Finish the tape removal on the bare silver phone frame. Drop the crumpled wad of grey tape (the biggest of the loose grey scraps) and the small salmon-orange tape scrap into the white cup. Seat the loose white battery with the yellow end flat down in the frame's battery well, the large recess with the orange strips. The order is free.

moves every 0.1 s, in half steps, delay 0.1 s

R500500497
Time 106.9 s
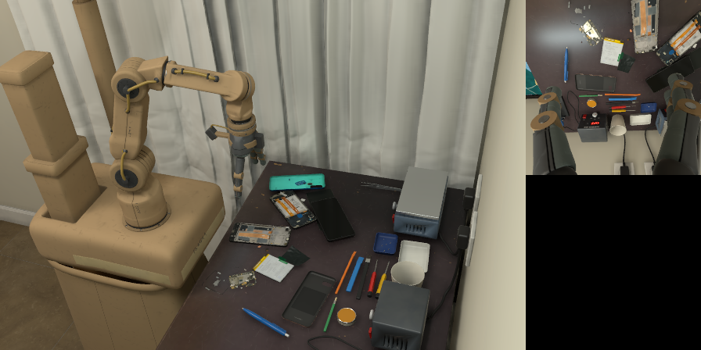C538 R473692499500600500537500593106t500437622i510562623m490562623e420630507

R500508497500512500500t500506500i500494500m500494500
R503518497500532500500t500512500i500489500m500489500
R504530496500552500500t500511500i500489500m500489500
R504540496500568500500t500510499i500490499m500490499
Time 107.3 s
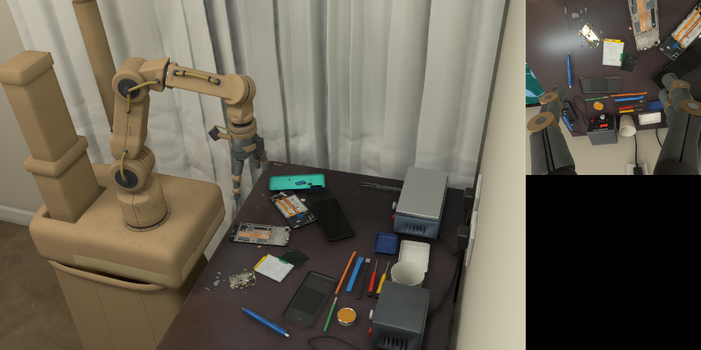C538 R473694499500600500552500586095t500445623i510554624m490554624e421630507

R504544496501576499500t500507499i500490499m500490499
R503546494501580499500t500506500i500496500m500496500
R503546494500580500500t500505500i500495500m500495500
R506546494500580500500t500499501i500496500m500496500
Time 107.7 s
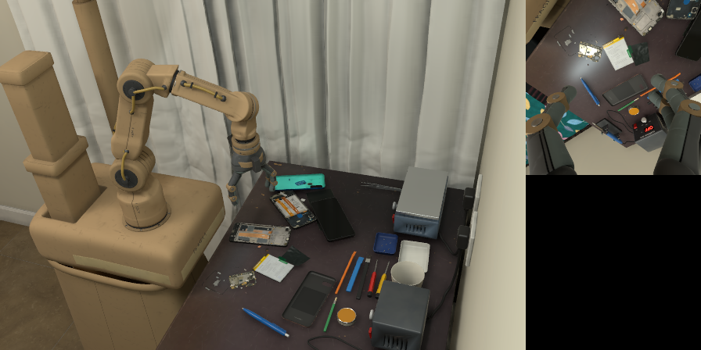C538 R474704498500600500590500543077t500454622i510545623m490545623e423631506

R506546494500580500500t500511501i500485500m500485500
R504546496500580500500t500501500i500499500m500499500
R504544496500580500500t500505499i500497500m500497500
R504544496501582499500t500498499i500505500m500505500
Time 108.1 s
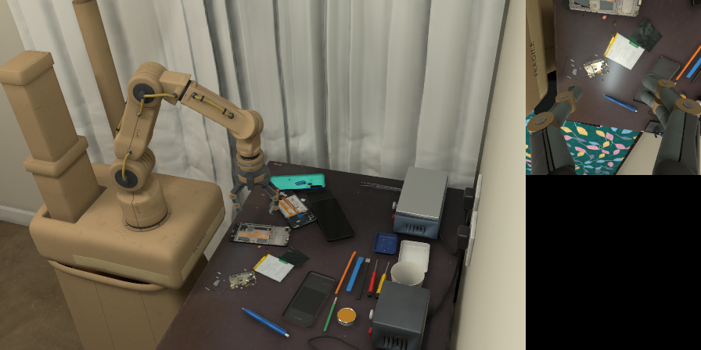C538 R475715498499600500599501484064t500459623i510537623m490537623e428633505

R503546494500582497500i500504500m500504500
R503546494499580499500
R504544496500580500500
R504544496500580500500
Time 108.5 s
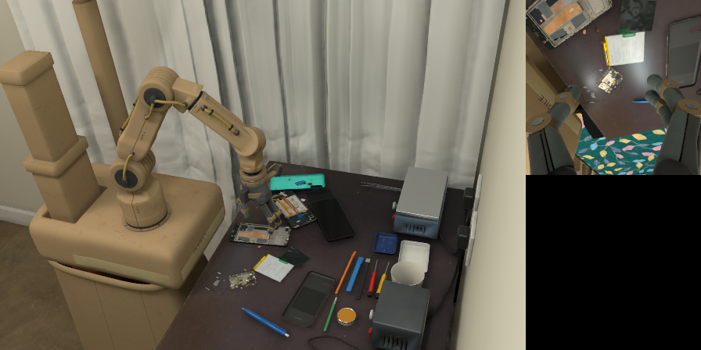C538 R476725497500600500571500429069t500458622i510541623m490541623e433635504

R506546494500580500500
R504546496501580499500
R504546496500580500500
R504546496500580500500
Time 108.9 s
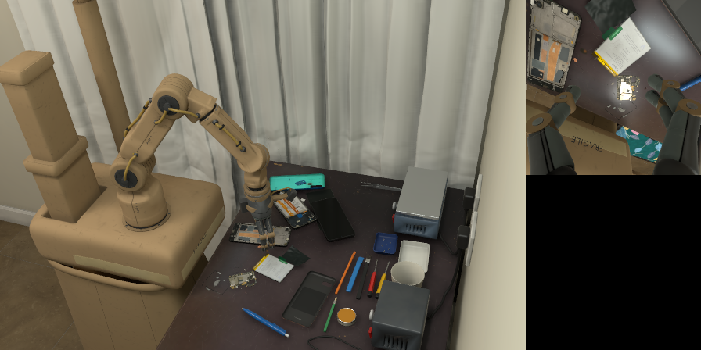C538 R477735496500600500517500402070t500458622i510542623m490542623e439640503

R504544496499580499500
R503544494499578499500
R504538496500568500500
R503528497500552500500
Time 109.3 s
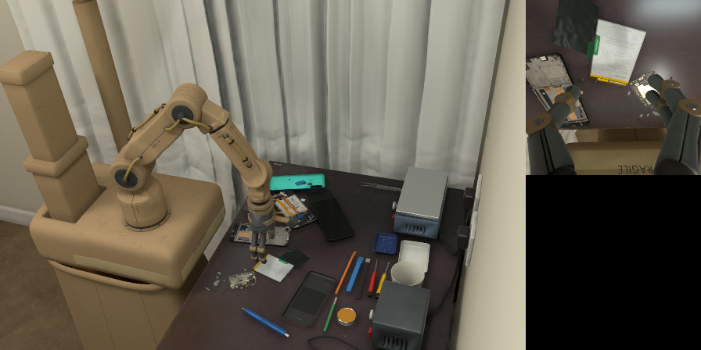C538 R477745496500600500459500409070t500458622i510542623m490542623e446645501

R500518497500532500500
R500506497501514499500
hold
hold
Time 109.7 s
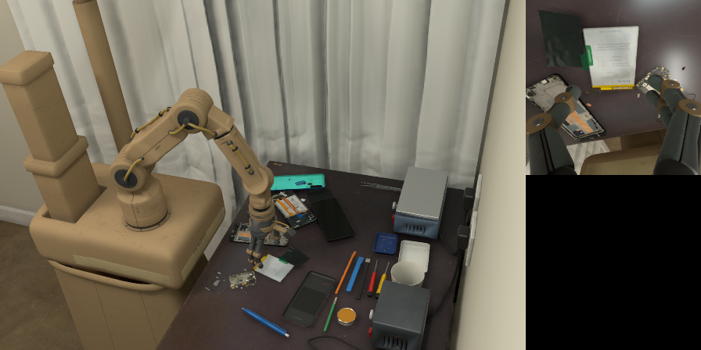C538 R478748495500600501441500419070t500458622i510542623m490542623e448648501

R500502500
R500514500
R499524499
R500528497
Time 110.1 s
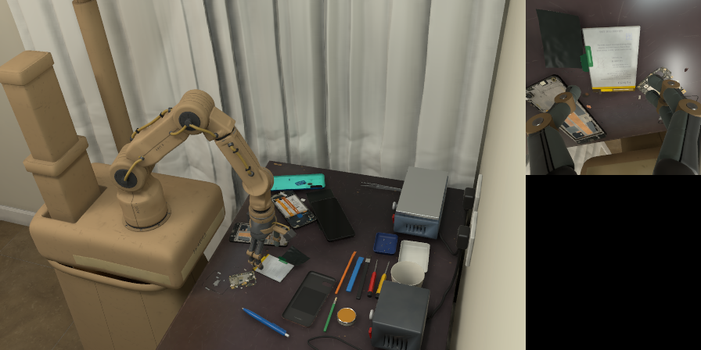C538 R478751496500600501441500419070t500458622i510542623m490542623e449649501

R500530500
R500530500500502500500
R499526499
R499514499
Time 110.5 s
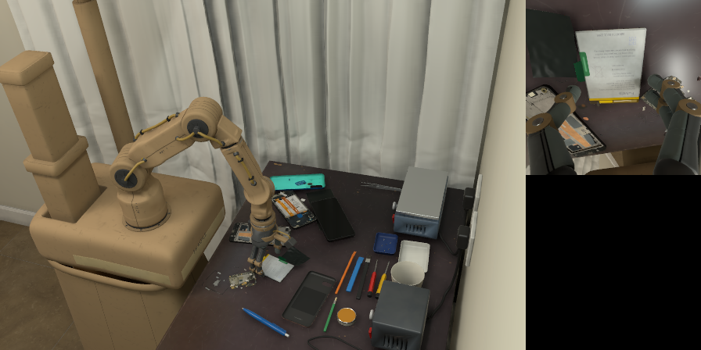C538 R478757496500600500441500419070t500458622i510542623m490542623e452653500

hold
hold
Rt500507500i500495500m500494500
Rt500512500i500489500m500489500
Rt500512500i500488500m500488500
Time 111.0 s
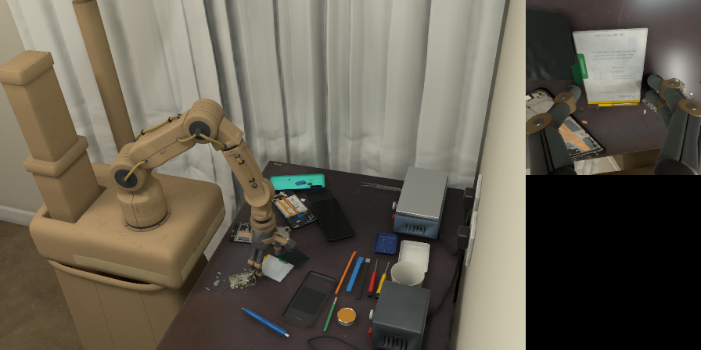C538 R478758496500600500441500419068t500459622i510541623m490542623e453654500

Ri500488500m500488500
Rt500507500i500488500m500488500
Rt500504500m500490500
R501502499500500500500t500503500i500498500m500499500
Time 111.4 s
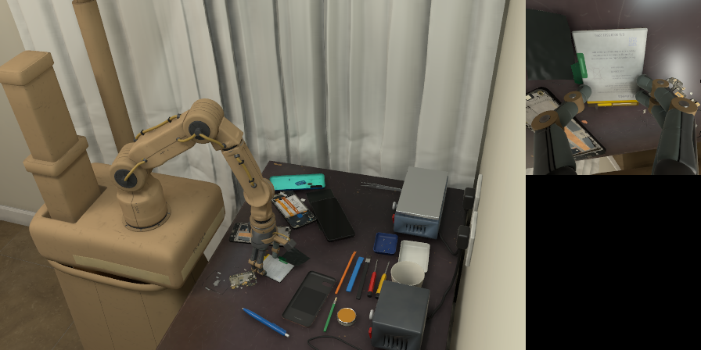C538 R478758496500600500441500419046t500469623i510530623m490530623e453654500

Rt500509498i500495499m500496499
Rt500515497i500491498m500492498
Rt500516496i500489497m500490498
R500498497m500489498
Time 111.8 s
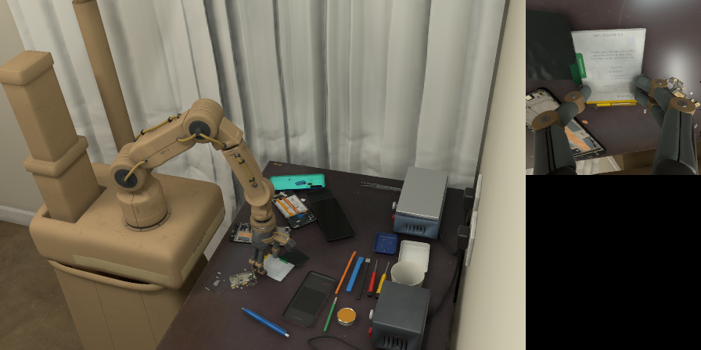C538 R478758496500600500441500419046t500469623i510529624m490529623e453654500

R500492497
R499476501
R499460507500496500500
R495462528500488500500
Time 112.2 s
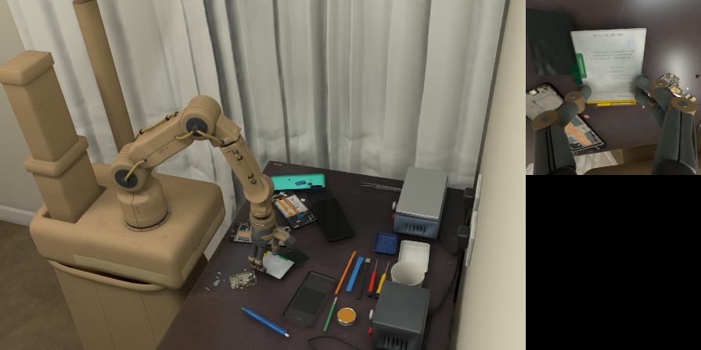C538 R478754496500600500441500419046t500469622i510530623m490529623e452652500

R489480559500476500500
R484494582500466500500
R481504591501462501500
R482508584503464500500
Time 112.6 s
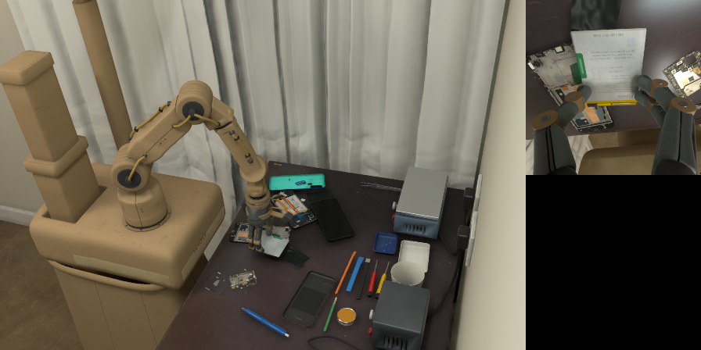C538 R475750510500600499459499409046t500469622i510530623m490529623e449647508

R486506568503472500500
R490504544503482500500
R496502518
R499500504501498501500
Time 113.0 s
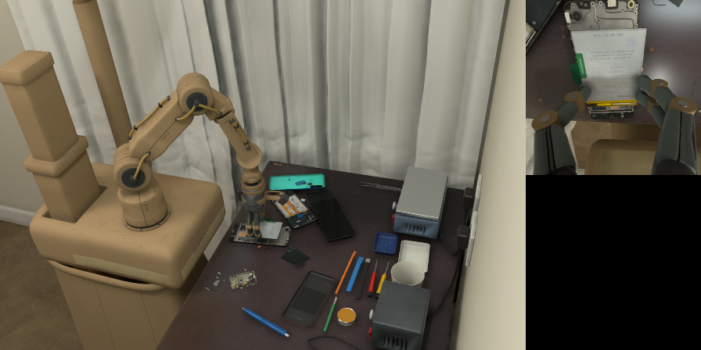C538 R472752523500600500476500403046t500469622i510530623m490529623e448647518

hold
hold
R487506502
R475512506501498499500
